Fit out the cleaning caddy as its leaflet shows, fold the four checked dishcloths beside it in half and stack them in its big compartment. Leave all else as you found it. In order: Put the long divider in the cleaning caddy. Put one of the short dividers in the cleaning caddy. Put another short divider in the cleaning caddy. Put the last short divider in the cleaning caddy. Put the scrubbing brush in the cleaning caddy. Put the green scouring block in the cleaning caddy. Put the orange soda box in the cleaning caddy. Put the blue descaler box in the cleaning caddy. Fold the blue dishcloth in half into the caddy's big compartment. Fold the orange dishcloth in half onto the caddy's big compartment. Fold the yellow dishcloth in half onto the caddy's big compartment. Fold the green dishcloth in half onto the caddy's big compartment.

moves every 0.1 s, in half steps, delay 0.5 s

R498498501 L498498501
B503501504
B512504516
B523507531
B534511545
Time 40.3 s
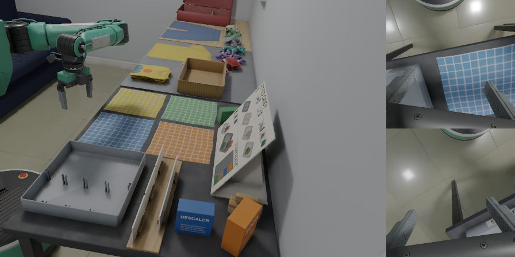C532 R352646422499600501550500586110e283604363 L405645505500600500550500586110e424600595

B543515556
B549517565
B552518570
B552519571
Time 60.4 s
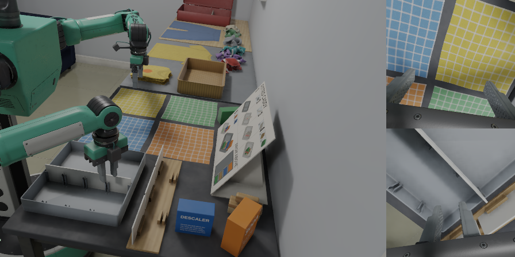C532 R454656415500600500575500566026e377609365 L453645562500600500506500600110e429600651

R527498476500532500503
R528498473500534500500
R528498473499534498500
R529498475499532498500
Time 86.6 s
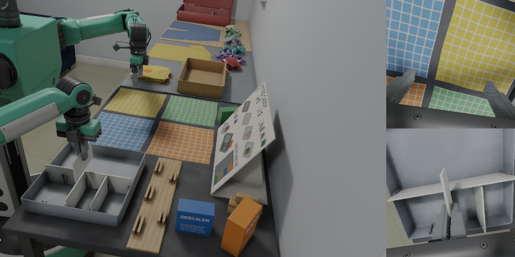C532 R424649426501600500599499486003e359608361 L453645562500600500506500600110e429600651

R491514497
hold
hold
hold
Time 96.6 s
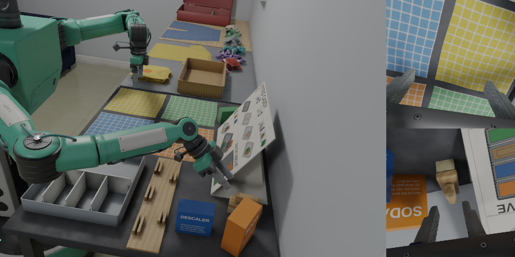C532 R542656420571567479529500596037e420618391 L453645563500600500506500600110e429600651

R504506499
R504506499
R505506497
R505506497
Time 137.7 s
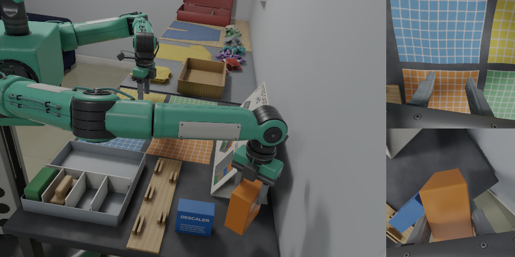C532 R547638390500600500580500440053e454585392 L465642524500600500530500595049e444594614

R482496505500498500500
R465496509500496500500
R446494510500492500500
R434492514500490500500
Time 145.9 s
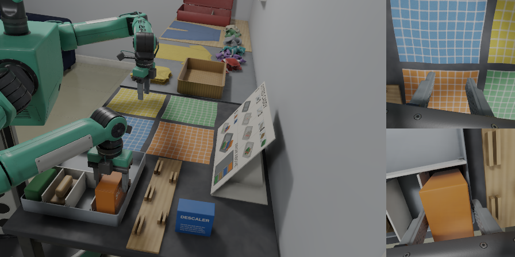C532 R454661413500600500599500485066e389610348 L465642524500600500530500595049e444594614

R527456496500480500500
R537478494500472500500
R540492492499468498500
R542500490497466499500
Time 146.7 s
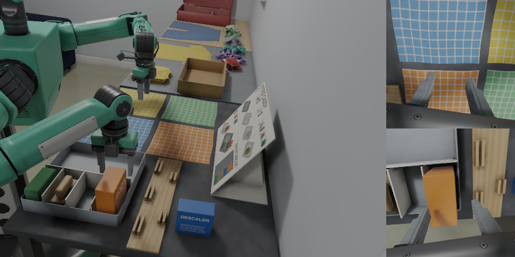C532 R461645411500600501600500501066e395606349 L465642524500600500530500595049e444594614

R545498491500466500500
R543500492500466500500e531478513
R543500492499466498500
R543498492499466498500
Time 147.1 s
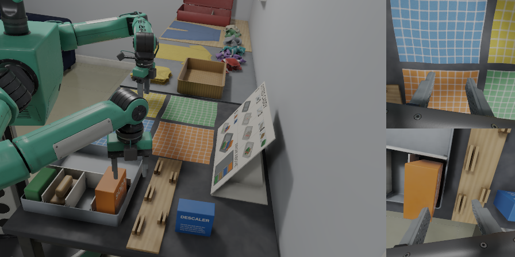C532 R471645409500600500596500528066e401603351 L465642524500600500530500595049e444594614

R543500492498466501500
R543498492500464500500
R543498492499464498500
R543498492499466498500
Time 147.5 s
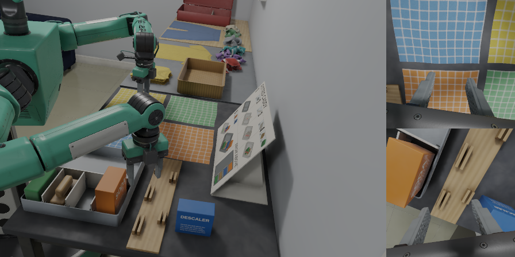C532 R482646406500600501584499554066e407599353 L465642524500600500530500595049e444594614

R543500492500466500500
R543500492500466500500
R545498491499466498500
R545498491499466498500
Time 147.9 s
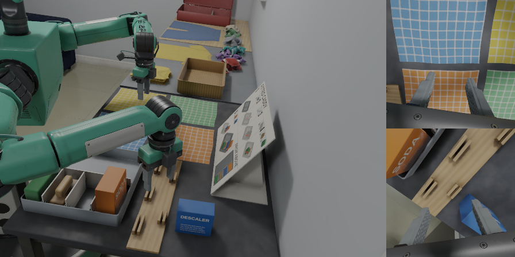C532 R492646404500600500567500574066e413597356 L465642524500600500530500595049e444594614

R543498492499466498500
R541500493498466501500e536486524
R540504494498466501500
R535520495499472498500
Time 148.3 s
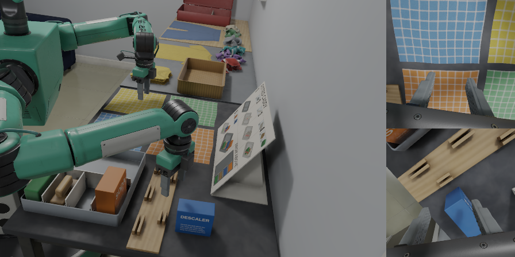C532 R501647402500600501548500587066e420595359 L465642524500600500530500595049e444594614

R527540493499478498500
R514556495
R503562501500496500497
R497554502502500499497
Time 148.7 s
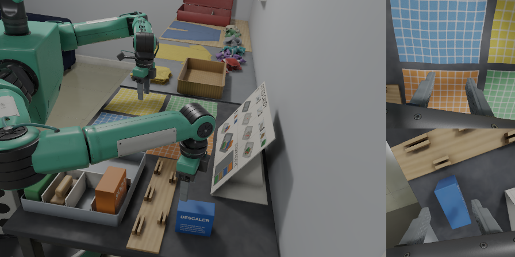C532 R512647400499600500521500598066e427593364 L465642524500600500530500595049e444594614

R497540502
R497520502
hold
R498496501
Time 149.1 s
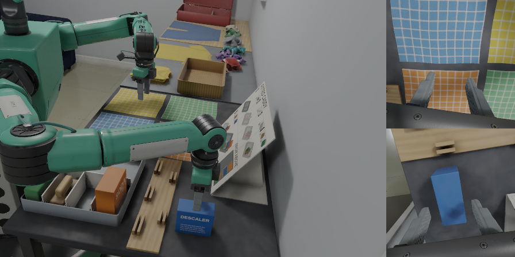C532 R516659399500600500511500599063e430596365 L465642524500600500530500595049e444594614

hold
hold
hold
R498496501500500500497
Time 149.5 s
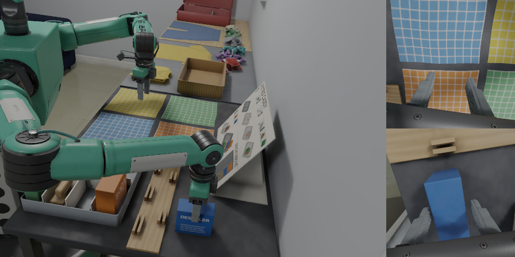C532 R516665399500600501511499599063e430598365 L464642524500600500530500595049e444594614

hold
R497496502499500498497
R497498502499500498497
R498498501500500500497
R498498501498500501497
R498496501498500501497
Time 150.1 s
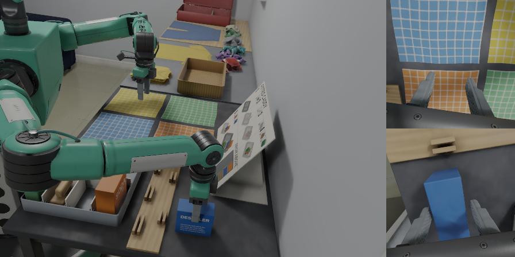C532 R516665399500600501511499599059e430598365 L465642524500600500530500595049e444594614

R497496502500500500497
R497496502502500499497
R498498501500500500497
R498498501500500500497
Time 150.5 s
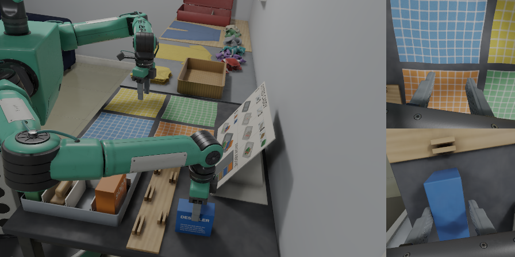C532 R516665399500600500511500599054e430598365 L464642524500600500530500595049e444594614

R498498501500500500497
hold
R497498502500500500497
hold
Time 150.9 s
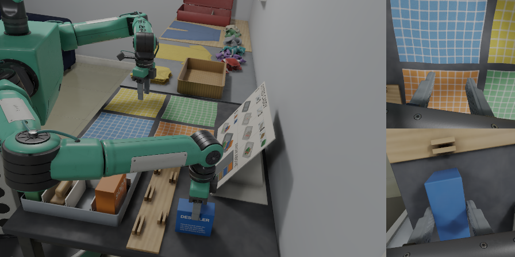C532 R516665399500600500511500599048e430598365 L464642524500600500530500595049e444594614

hold
R497486502e502490503
R495472503
R492456503
R489446502
R489440502
R489444502
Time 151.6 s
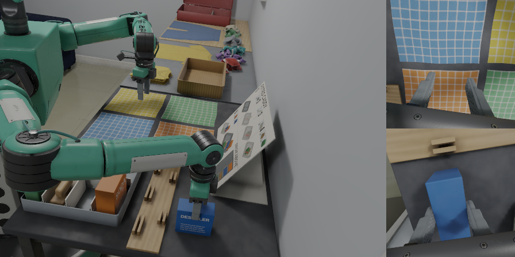C532 R516664399500600500511500599047e430597365 L465642524500600500530500595049e444594614

R492454503
R494466502
R497480502
R497490502
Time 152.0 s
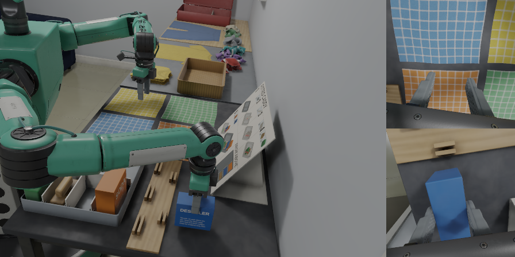C532 R515656399500600501511500599047e429595364 L464642524500600500530500595049e444594614

hold
hold
R491490504499506498500
R482480505499512498500
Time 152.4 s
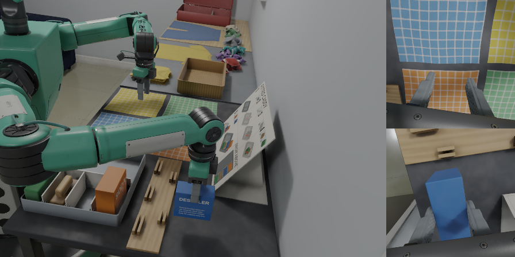C532 R514647399500600501511499599047e428593364 L465642524500600500530500595049e444594614

R473470507500518500500
R465462509500524500500
R459456511500528500500
R455454512500532500500e479488490
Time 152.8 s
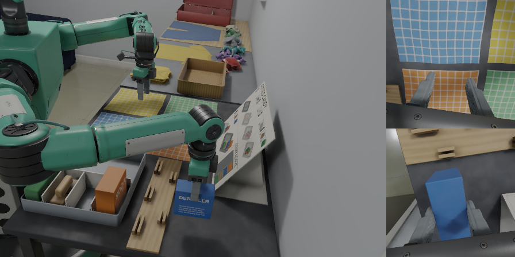C532 R513647399500600500513500599047e427593364 L465642524500600500530500595049e444594614

R455452512500534500500
R455452512502532499500
R453460513500532500500
R449470514500534500500
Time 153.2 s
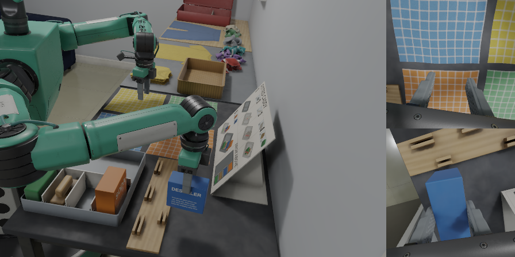C532 R506640401500600500529500596047e423593361 L464642524500600500530500595049e444594614

R444480514500532500500
R440490512500532500500
R439494513500532500500
R437496514502532499500
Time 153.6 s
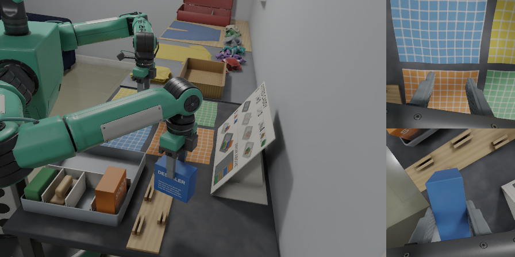C532 R495630403500600500555500584047e417592359 L464642524500600500530500595049e444594614

R437496514502532499500
R438498512501534502500
R439496513501534502500
R439496513500532500500
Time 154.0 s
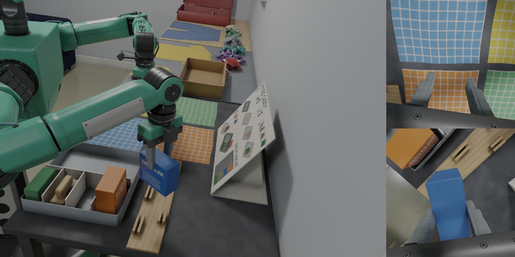C532 R485629406500600500572500570047e411595355 L464642524500600500530500595049e444594614

R437496514500532500500
R437496514500532500500
R439496513500532500500
R439498513501532502500
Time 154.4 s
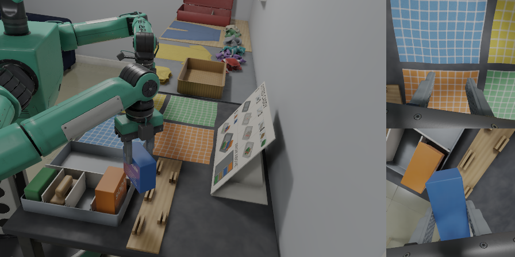C532 R470629409500600500588499547047e403599352 L465642524500600500530500595049e444594614

R437498514501532502500
R437498514500532500500
R439496513500534500500
R440496512502534499500
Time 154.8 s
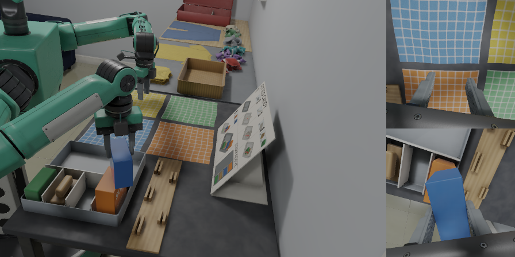C532 R457629411500600500597500524047e397603350 L464642524500600500530500595049e444594614

R446498510500530500500
R458502510500524500500
R474512508500514500500
R483520504
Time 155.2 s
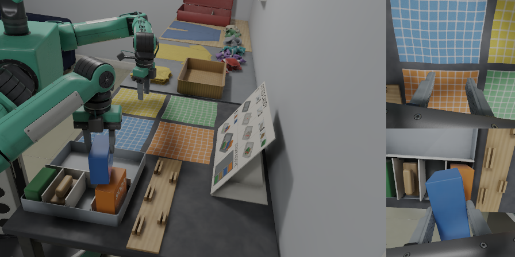C532 R445629414500600500600500503047e390608348 L464642524500600500530500595049e444594614

R489514502
hold
hold
R499496503
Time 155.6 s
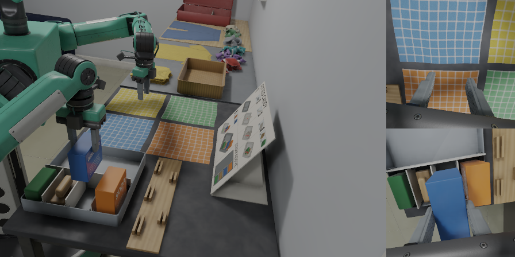C532 R436631415500600500599500485047e386611347 L464642524500600500530500595049e444594614

hold
R498500501
R497502499e501508502
R497506499
R498506501
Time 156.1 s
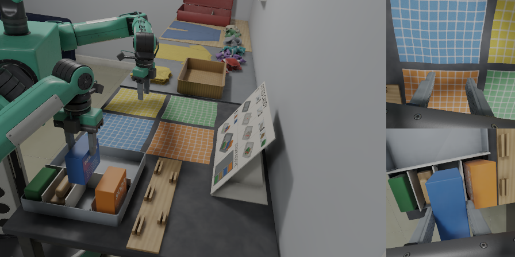C532 R435632416500600500599500485047e384612347 L465642524500600500530500595049e444594614

R498508501
R498508501
R498508501
R498508501
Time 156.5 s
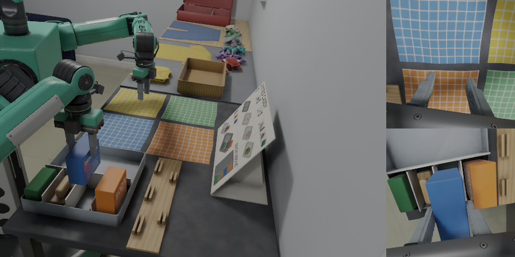C532 R435633415500600500599500485047e384613347 L464642524500600500530500595049e444594614

R498508501
R497508502
R497508502
R498508501
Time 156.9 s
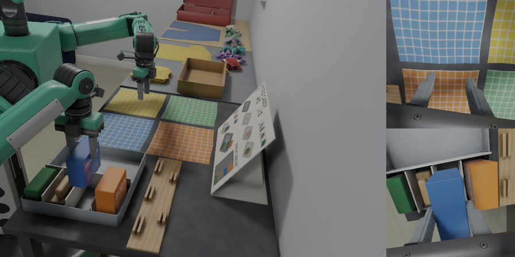C532 R436636415500600500599500485047e383614347 L465642524500600500530500595049e444594614

R498508501
R497508502
R497508502
R498508501
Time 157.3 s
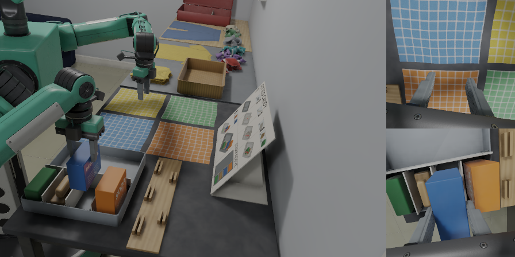C532 R436638415500600500599500485047e382615347 L465642524500600500530500595049e444594614

R498508501
R498508501
R498508501
R497508502
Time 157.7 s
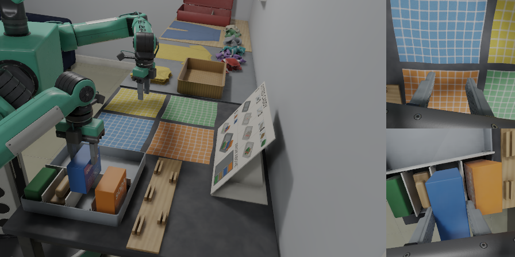C532 R436641415500600500599500485047e381615347 L465642524500600500530500595049e444594614

R497508502
R498508501
R498508501
R497508502
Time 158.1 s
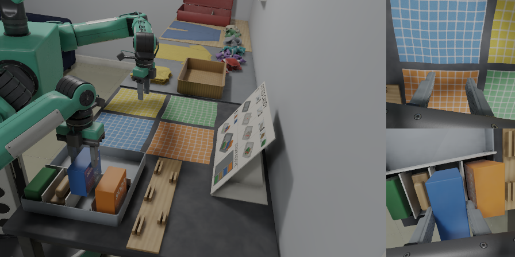C532 R436643415500600500599500485047e380616347 L465642524500600500530500595049e444594614

R497508502e497506499
R498508501e501508502
R498508501
R497510502
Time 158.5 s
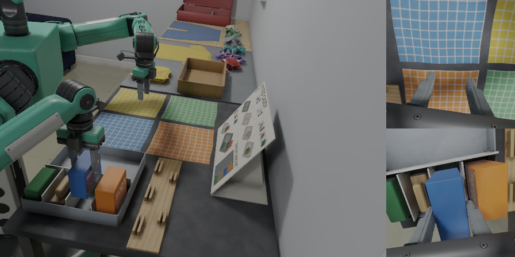C532 R436646415500600500599500485047e379616347 L465642524500600500530500595049e444594614

R497508502
R498508501
R498508501
R498508501
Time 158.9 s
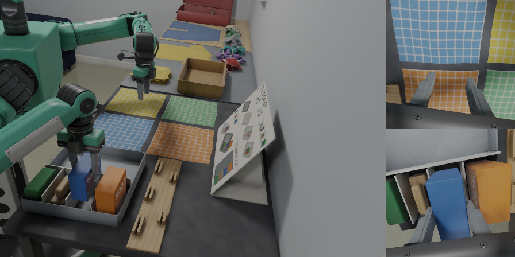C532 R436649415500600500599500485047e378618347 L464642524500600500530500595049e444594614

R497508502
R497508502
R498508501
R498508501
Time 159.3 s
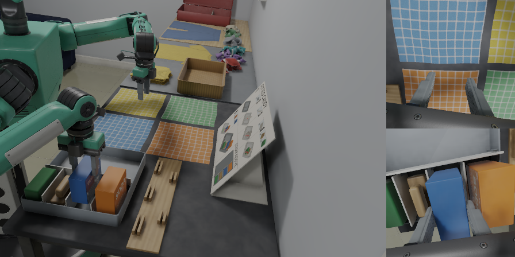C532 R436651415500600500599500485047e378618347 L464642524500600500530500595049e444594614

R498508501
R498508501
R498508501
R497508502
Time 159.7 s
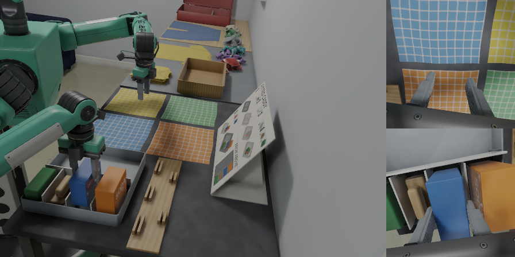C532 R436654415500600500599500485047e377618347 L464642524500600500530500595049e444594614

R497508502
R498508501
R498508501
R498508501
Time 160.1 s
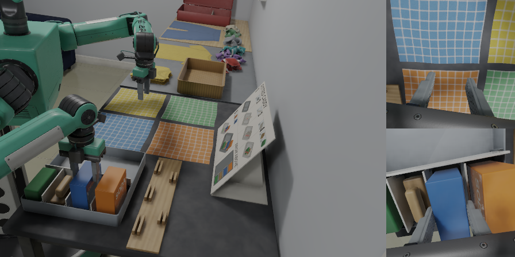C532 R436656415500600500599500485047e376619347 L465642524500600500530500595049e444594614

R497508502
R497508502
R498508501
R498508501
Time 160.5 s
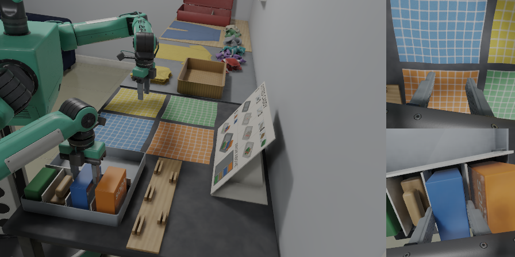C532 R436658415500600500599500485047e375619347 L464642524500600500530500595049e444594614

R498508501
R498508501
R498508501
R497508502
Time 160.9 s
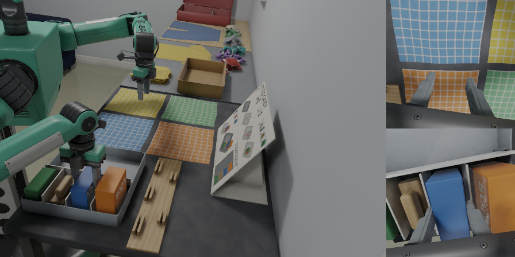C532 R436661415500600500599500485047e375619347 L464642524500600500530500595049e444594614

R498496501
R497496502
hold
hold
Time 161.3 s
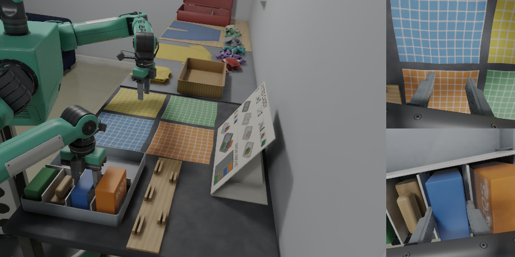C532 R436663415500600500599500485047e374619347 L464642524500600500530500595049e444594614

hold
hold
hold
hold
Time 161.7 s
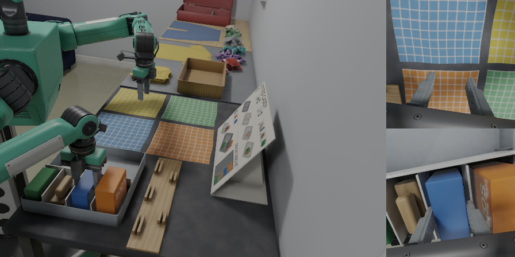C532 R436663415500600500599500485047e374618347 L465642524500600500530500595049e444594614

R498498501500500500508
hold
hold
hold
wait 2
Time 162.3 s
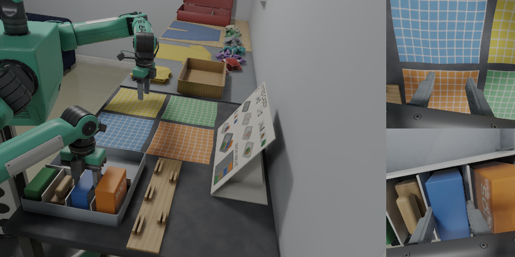C532 R436663415500600500599500485047e374618347 L465642524500600500530500595049e444594614

R497486502
R497470502
R498454501
R498442504
R498434508500498500500
R498436518500494500495
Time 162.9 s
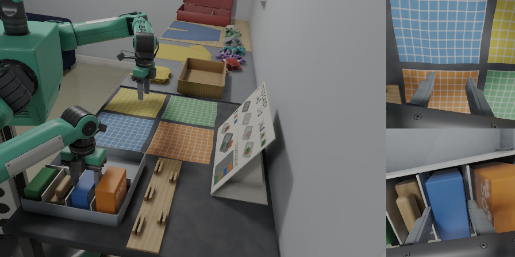C532 R436662415500600500599500485055e375618347 L465642524500600500530500595049e444594614

R500452539500484500500
R501472555500476500497
R504482555499476503500
R504490534501486502500
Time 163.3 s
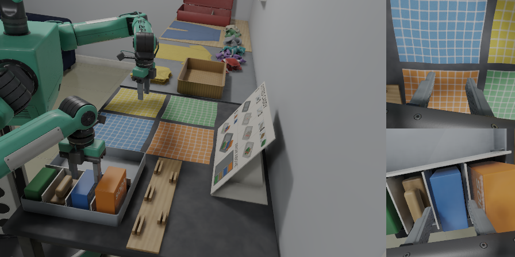C532 R436653416500600500599500485055e378617347 L464642524500600500530500595049e444594614

hold
R496498501
hold
hold
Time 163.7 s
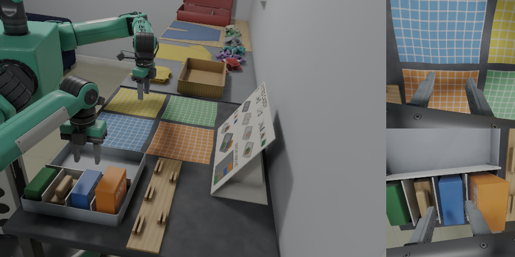C532 R436644424500600500600500498047e391608348 L465642524500600500530500595049e444594614

R499498503
hold
hold
R499500503
